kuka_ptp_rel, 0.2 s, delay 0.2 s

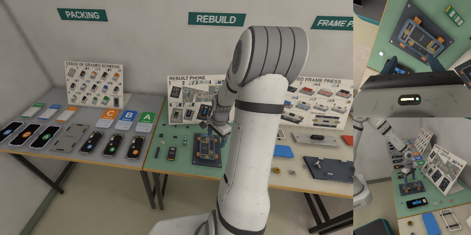R joints 15 24 122 -6 34 57, 475 -129 112, -2 -6 -100, 92 39 -4, 82. Torso joints 503. Base. Camera 5 138 739, 72 -11 -69, -14 -99 0

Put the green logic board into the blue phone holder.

PTP_REL {A1 -4.76, A2 4.14, A3 -3.96, A4 -0.03, A5 0.20, A6 14.92}
